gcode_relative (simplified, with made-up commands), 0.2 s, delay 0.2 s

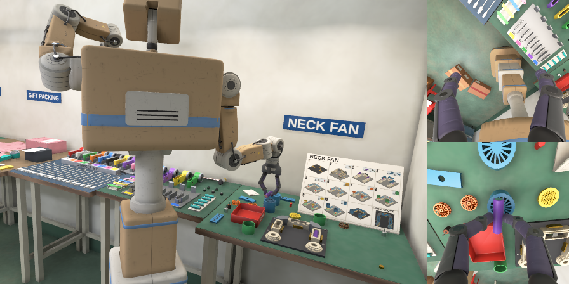R 99 -582 90, 0 0 -100, -81 -58 0, 12, tips 0 -14 145, 0 14 145. L 392 115 458, 0 0 -100, 0 -100 0, 126, tips 0 75 146, 0 -74 147. Base. Camera -996 176 558, 91 -38 -18, -37 -93 7

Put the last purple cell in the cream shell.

T1 G91 G1 X0.3 Y-0.5 Z-0.3 A0.0 B0.0 C0.0 S0.1
T2 G91 G1 X0.3 Y-0.7 Z-0.1
M100 (base) 1.0 9.6 -5.4
